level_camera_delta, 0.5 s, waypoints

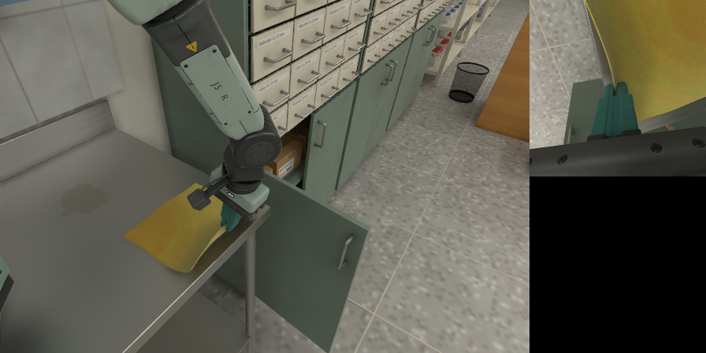R -56 488 456, -20 97 14, -79 -24 56, 2. Camera 1407, 1 63 77, 100 -2 0

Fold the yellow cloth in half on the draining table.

R415476555490488482498
